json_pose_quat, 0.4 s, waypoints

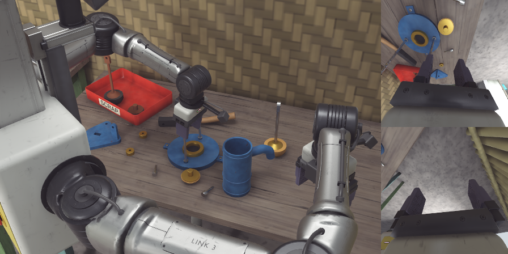R 461 -401 357, 0 0 -100, 0 -100 0, 94. L 483 99 208, -4 15 -99, -96 -27 0, 47. Base. Camera -156 -812 1083, 46 64 -62, 80 -60 -4
{"right": {"position": [0.461, -0.401, 0.357], "rotation": [0.001, 1.000, 0.000, 0.000], "gripper": 0.094}, "left": {"position": [0.483, 0.099, 0.208], "rotation": [0.049, -0.795, 0.601, 0.062], "gripper": 0.047}, "base": [0.000, 0.000, 0.000]}

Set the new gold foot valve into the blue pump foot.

{"left": {"position": [0.483, 0.100, 0.068], "rotation": [0.048, -0.795, 0.601, 0.061]}}
